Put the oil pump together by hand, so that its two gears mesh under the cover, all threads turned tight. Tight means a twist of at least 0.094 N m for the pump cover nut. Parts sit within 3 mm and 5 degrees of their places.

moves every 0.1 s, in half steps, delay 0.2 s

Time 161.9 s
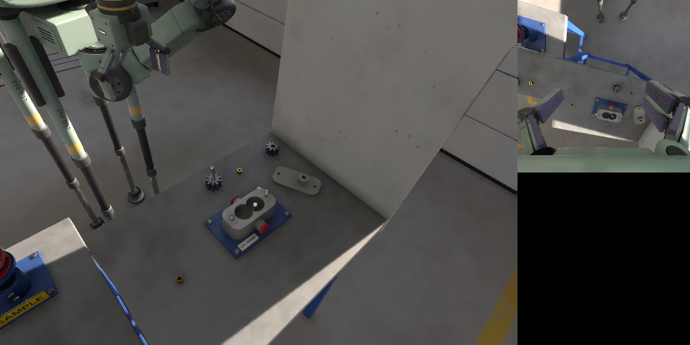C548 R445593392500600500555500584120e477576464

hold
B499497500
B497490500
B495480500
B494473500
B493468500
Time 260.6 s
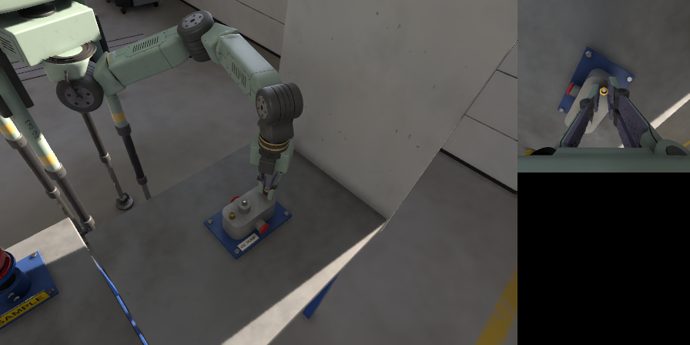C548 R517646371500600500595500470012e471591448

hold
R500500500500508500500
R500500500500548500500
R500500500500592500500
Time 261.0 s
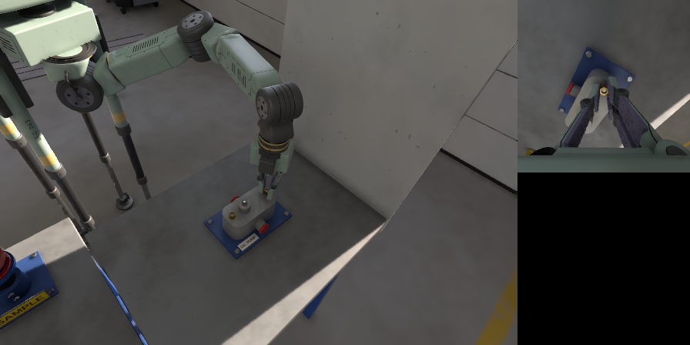C548 R516646371500600500595500467011e471592448

R502500500500610500500
R502500500500614500500
R500500500500612500500
R500500500500614500500
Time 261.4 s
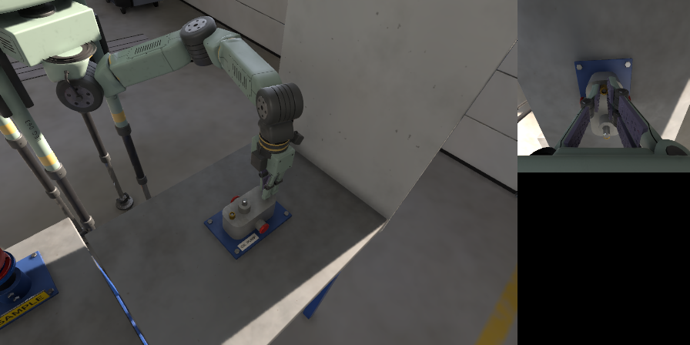C548 R517646371500600500545500411011e472596449

R500500500500612500500
R500500500500612500500
R500500500500616500500
R500500500500614500500
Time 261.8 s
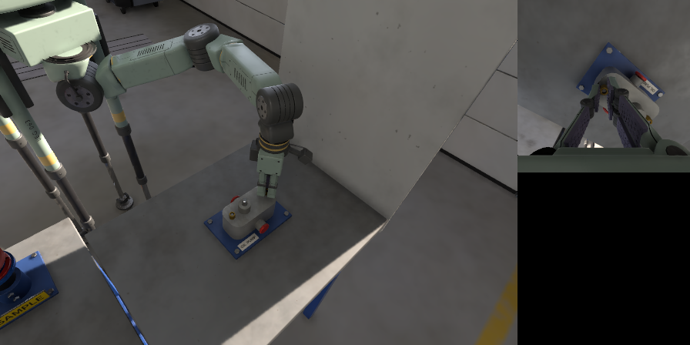C548 R517646371500600500461500408011e473599449

R500500500500614500500
R500500500500616500500
R500500500500614500500
R500500500500614500500
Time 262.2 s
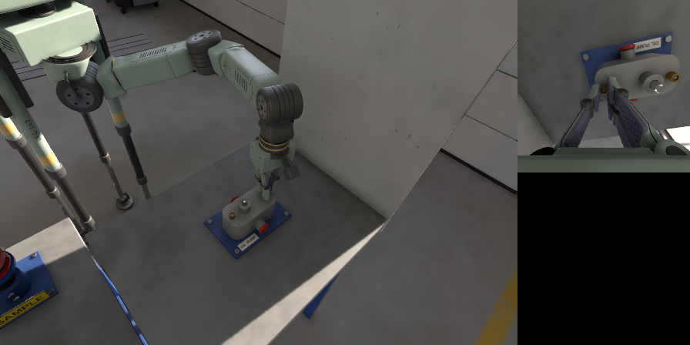C548 R517646371500600500405500469011e474603449

R500500500500614500500
R500500500500616500500
R500500500500616500500e500494498
R500500500500612500500
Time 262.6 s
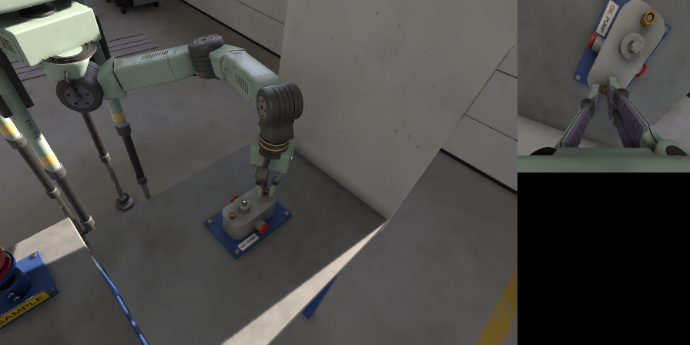C548 R517646371500600500415500553011e475605449

R500500500500614500500
R500500500502616500500
R500500500500612500500
R500500500500614500500e496488503
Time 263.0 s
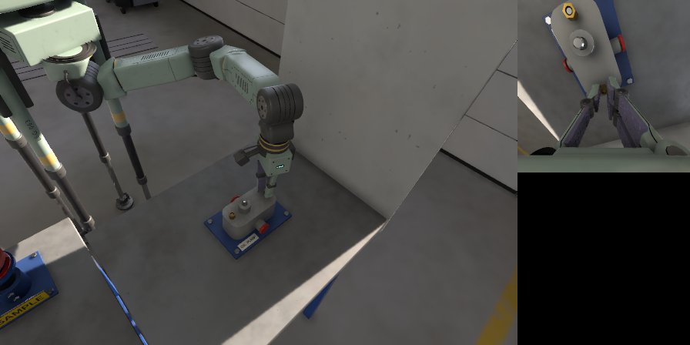C548 R517646371500600500486500599011e475606448

R500500502500616500500
R500500502500608500500
R500500500500568500500
R500500500500530500510
